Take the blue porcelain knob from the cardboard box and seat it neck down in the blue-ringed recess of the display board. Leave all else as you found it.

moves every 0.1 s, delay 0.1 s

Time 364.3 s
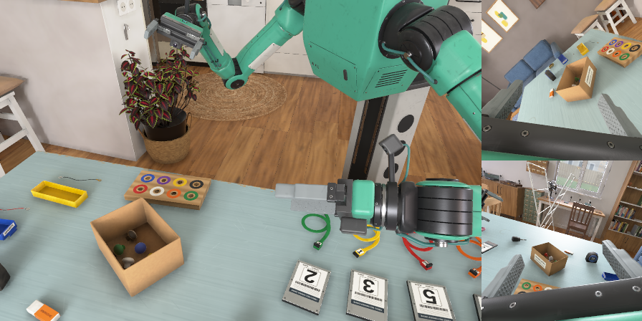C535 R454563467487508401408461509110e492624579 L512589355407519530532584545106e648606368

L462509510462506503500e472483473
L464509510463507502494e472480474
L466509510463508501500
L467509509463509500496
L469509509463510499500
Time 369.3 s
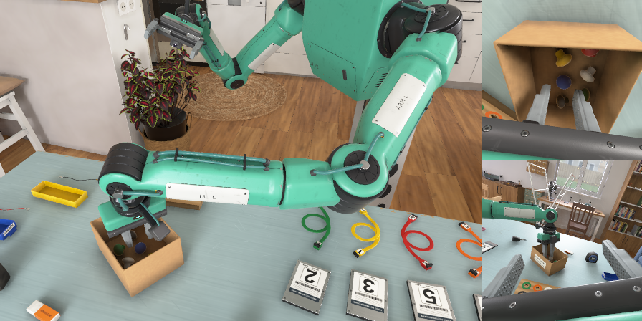C535 R454563468487508401408461509110e492624579 L446632371487597521416500445032e547587365

L500467501498501501500
L500463503495504503510
L501469505491507505500
L501481505488510506508
L501489505487511506500
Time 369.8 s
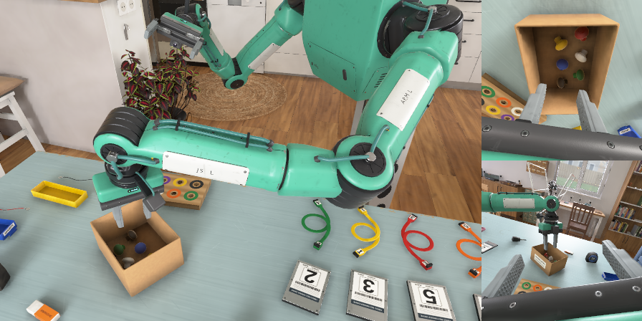C535 R454563468487508401408461509110e492624579 L446616373483598512413491452051e547581362

L500491506487511507508
L500492506487511506500
L501493505488510505503
L501495505490507503500e500494498
L501496503493504502500
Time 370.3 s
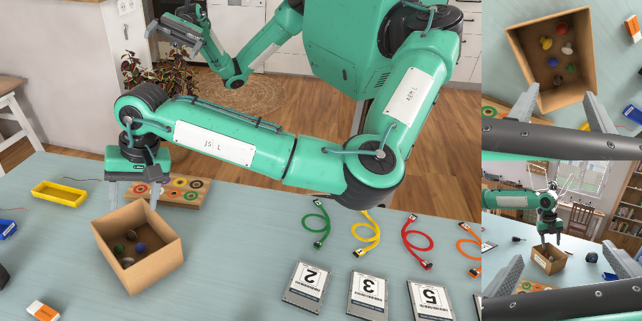C535 R454563467487508401408461509110e492624579 L446613375474596494407474473062e550580360

L500497502497502501500
hold
hold
hold
L502503499502499499485
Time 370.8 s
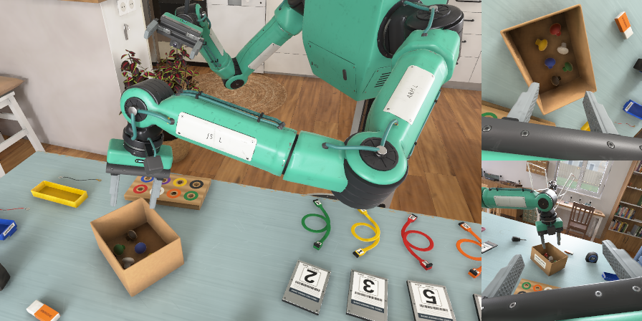C535 R454563467487508401408461509110e492624579 L446612376472595489407471478062e550579359

L502507498506496498470
L501513497509493497500
L501517496512491496500
L502519495514490495500
L502520494514489494500
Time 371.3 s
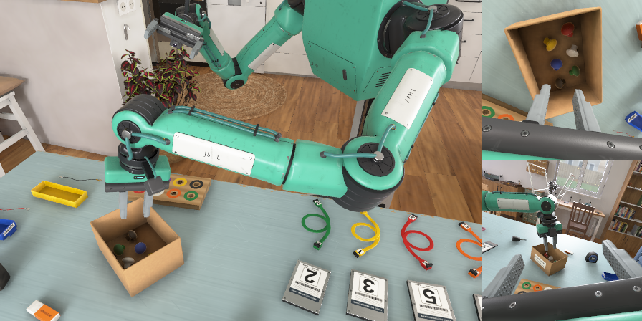C535 R454563467487508401408461509110e492624579 L446620374479598504409482462032e549583361

L502522495513489493500
L502523496511490493500
L501521497508493495500
L501517498505496498500
L501509500
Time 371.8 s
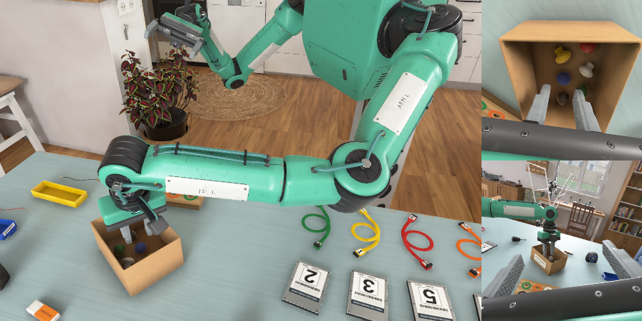C535 R454563467487508401408461509110e492624579 L446632371487597520416500446032e547587365

hold
hold
L501499500
L501497500
L501490500
L501480501500500500503
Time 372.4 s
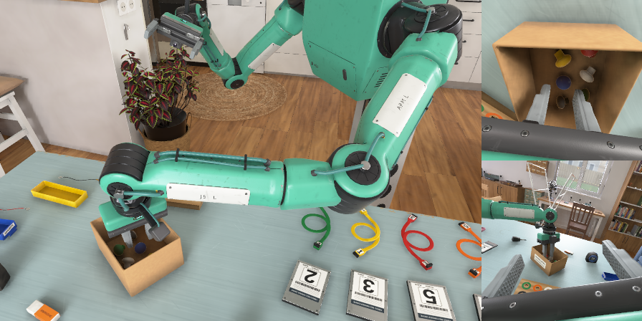C535 R454563467487508401408461509110e492624579 L446632371487597520416500446032e547587365

L502469500498502501500
L503464499495504503508
L505471498491507504500
L506482497488510505508
L507489497486511506500
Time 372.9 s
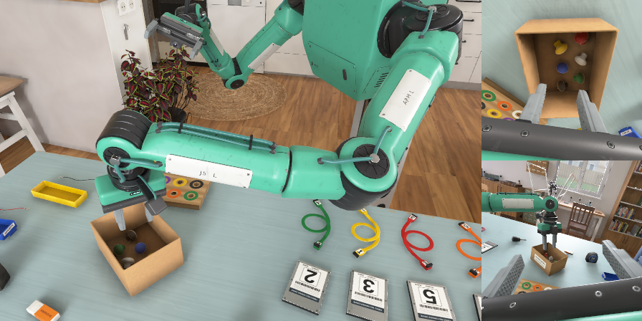C535 R454563468487508401408461509110e492624579 L447618371484598514413492452043e548582362

L507491496486511506508
L507493497487511505500e509493491
L506493497488509504503
L504494498490507503500
L503496499493505502500
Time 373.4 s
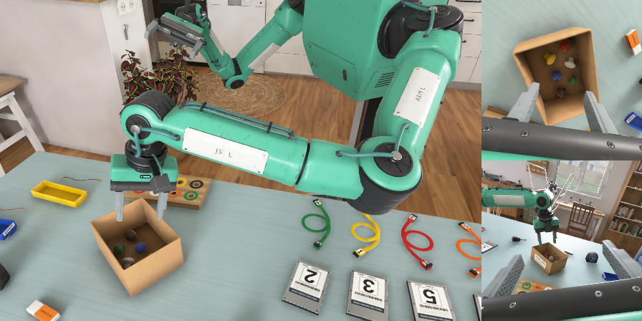C535 R454563467487508401408461509110e492624579 L451614369475597493407474474062e554579356

hold
L502499501
hold
hold
L500503501502498499485
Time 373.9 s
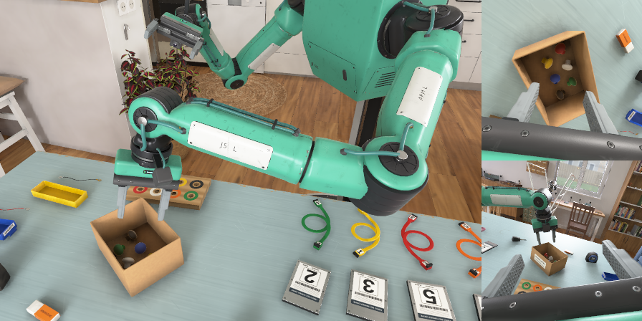C535 R454563467487508401408461509110e492624579 L451613368473596488406472480062e555579355

L498509502505496498470
L497516503510493497500
L496519504512491497500
L495522504513489496500
L495523504514489495500
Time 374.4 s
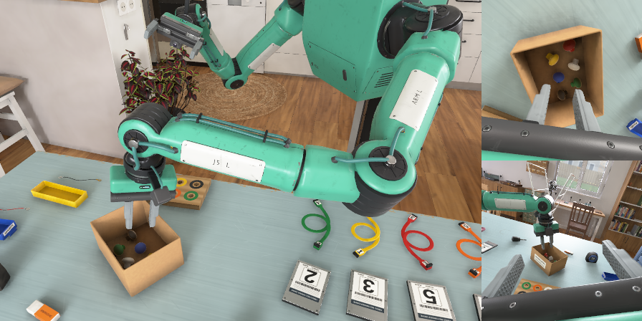C535 R454563467487508401408461509110e492624579 L449622370480598502409482462032e552583359

L495522504514489494500
L495520504512490494500
L497515503509492496500
L498509502506495497500
L500504501
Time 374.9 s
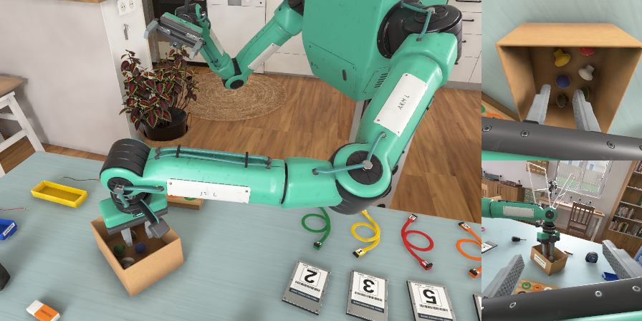C535 R454563467487508401408461509110e492624579 L446632371486597519415499447032e547587364

hold
hold
hold
L501489500
L501479500500500500503
L502469500498502501500
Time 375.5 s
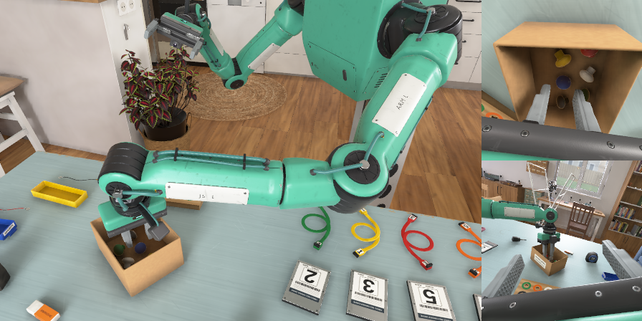C535 R454563467487508401408461509110e492624579 L446630371487597520416500446032e546586364

L503465500495504503510
L505471498491507505500
L506481497488509506508
L507489497487511506500
L507491497486511506507
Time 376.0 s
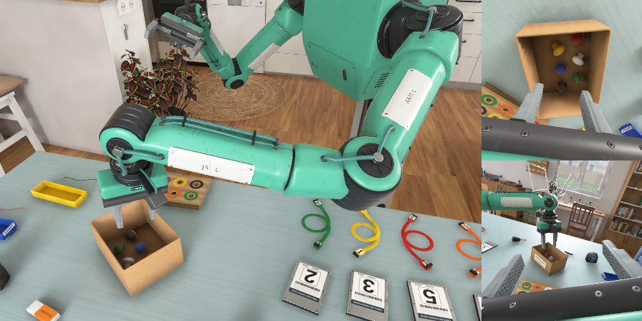C535 R454563467487508401408461509110e492624579 L448616370481598507411486457052e551581359

L506492497487511505500
L506493497488510504503
L505495499490507503500
L504496499493504502500
L502497500497502501500
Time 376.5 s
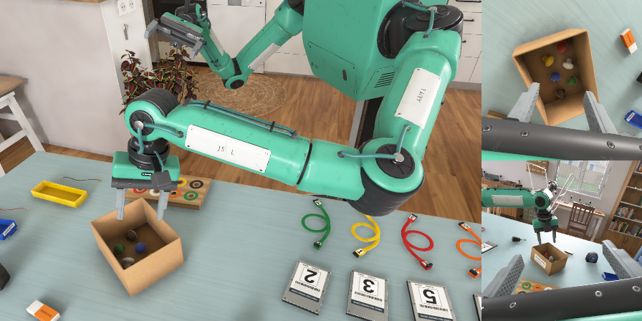C535 R454563467487508401408461509110e492624579 L451613368474596489407472478062e555580356

hold
hold
L500504501503498499485e497500502
L499509502506496498470e496501503
L497515503509493497500
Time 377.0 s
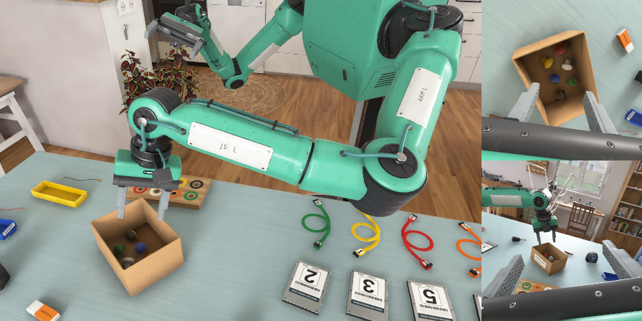C535 R454563467487508401408461509110e492624579 L451614368474596490407472478053e555579356

L495520504512491496500
L495523505514490496500
L495523505514489495500
L495522504513489494500
L496520504512490494500
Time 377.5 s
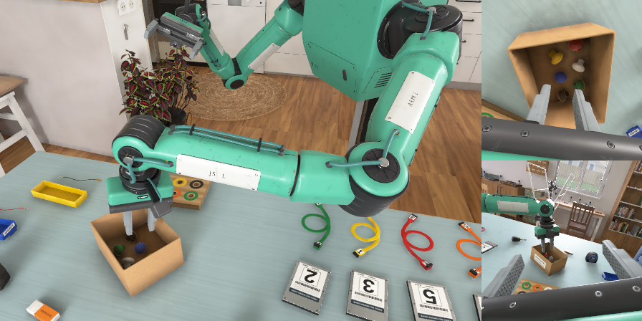C535 R454563467487508401408461509110e492624579 L448626370482598510411489455032e549585362

L497516503509492496500
L498509502505495497500
L500503501
L501500501501500500500
L501499501
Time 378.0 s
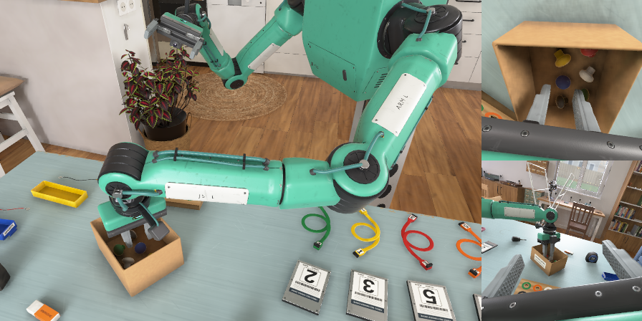C535 R454563467487508401408461509110e492624579 L446632371487597520416500446032e547587365

hold
hold
hold
L501504500
L501509500
L502513500499499500500
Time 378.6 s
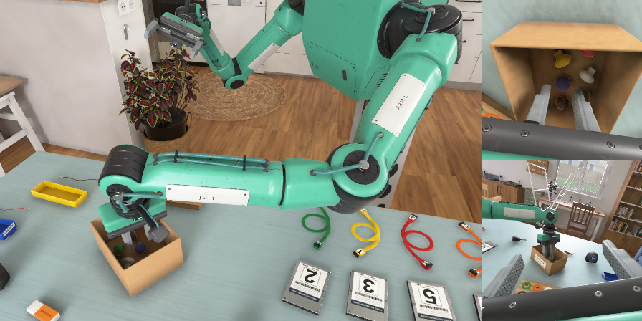C535 R454563468487508401408461509110e492624579 L446634371487597521416500446032e547587365

L502513500
L502512500
L501510500500500500497
L500506500
L500502500
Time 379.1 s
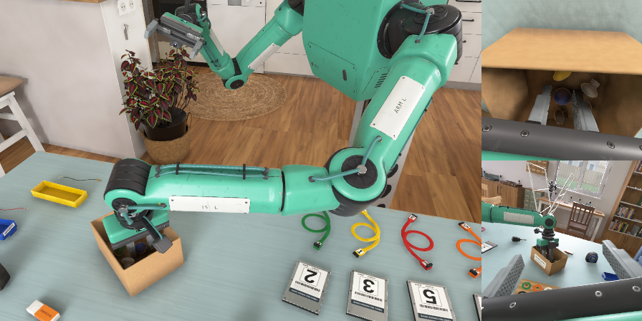C535 R454563467487508401408461509110e492624579 L446641371487597520416500445029e547590366

hold
hold
L501498500500500500485
hold
hold
hold
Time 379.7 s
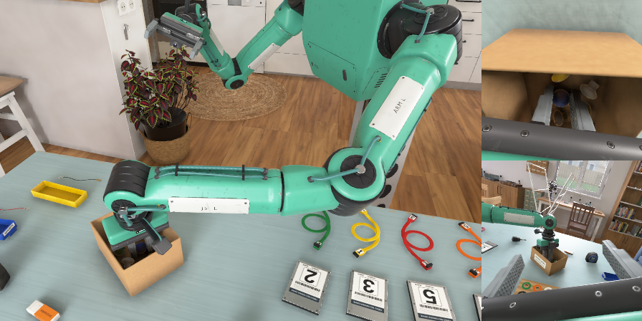C535 R454563467487508401408461509110e492624579 L446641371487597520416500445023e547590366

hold
L501492500
L501484500
L501474500
L500467501
L500464501
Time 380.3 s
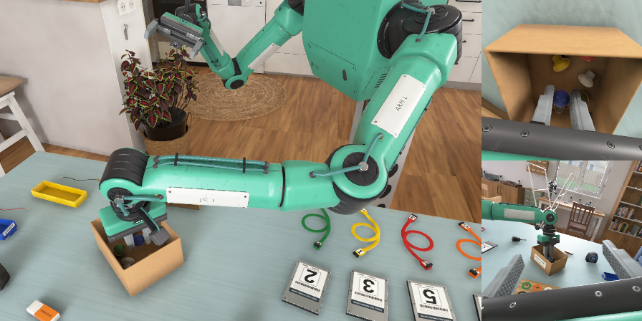C535 R454563467487508401408461509110e492624579 L446633371487597520416500445023e547588365

L501465501
L501473501
L501481500
L501491501
hold
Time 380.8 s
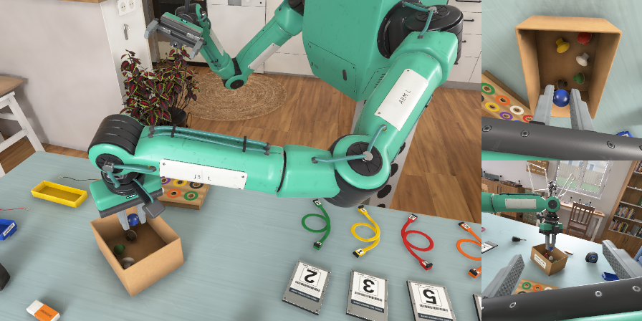C535 R454563467487508401408461509110e492624579 L446619371487597520416500445023e545582364

hold
hold
L499496507497505504500e502497498
L498494516494511507500
L497492525490519511500
L495493533487525514500
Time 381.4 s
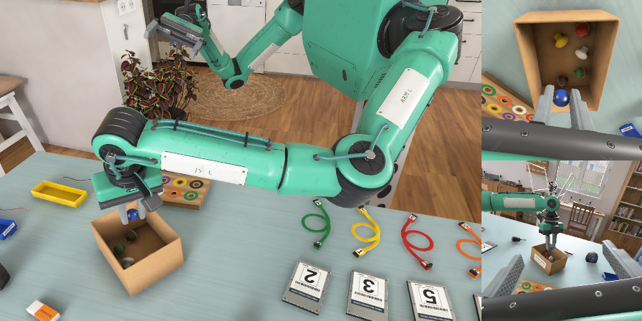C535 R454563467487508401408461509110e492624579 L445618374483597517412493452023e546582362

L493495538484528516500
L493498539482529515500
L494502539480529514500
L494505539478529513500
L494507539477528512500
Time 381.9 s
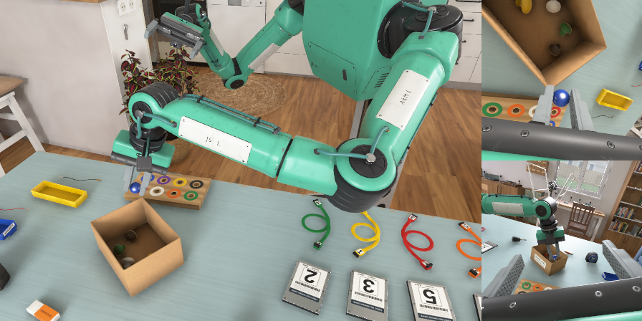C535 R454563467487508401408461509110e492624579 L441617393462593500408462509023e548584362

L493508539476527511500
L494509538474527510500
L494509538473526509500
L494509539471524508500
L495510538471522507500
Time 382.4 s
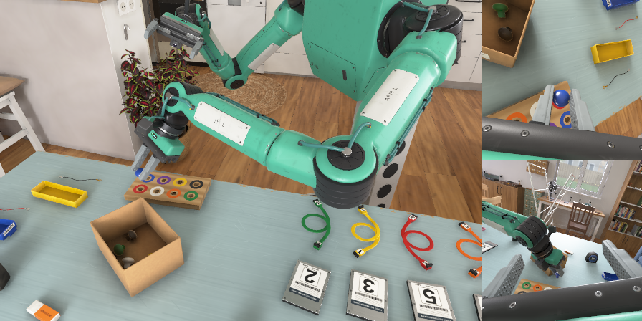C535 R454563468487508401408461509110e492624579 L437622414441579483436467569023e543585367

L496514535474519505500
L497519530480514503500
L498519520488507502500
L500516510
L501510504499501500500
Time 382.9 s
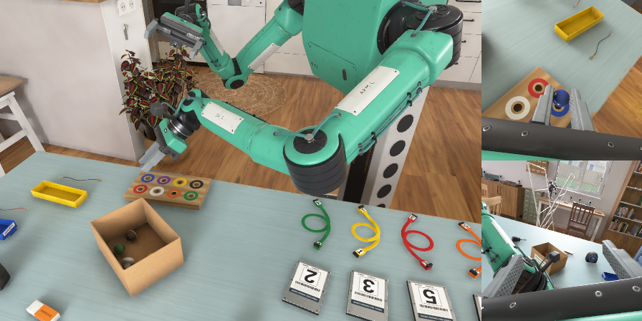C535 R454563468487508401408461509110e492624579 L434630431429564472462498592023e533586377

hold
hold
hold
L502502498502500501500
L502505496503500502500
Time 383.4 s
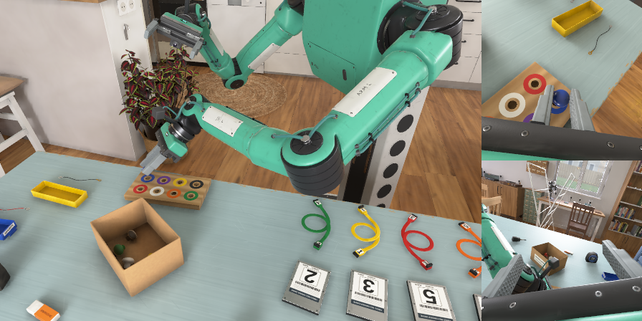C535 R454563468487508401408461509110e492624579 L434634432428564472462498593023e534588377

L502505496
L502503498
L501503500
L501503501
L501502501
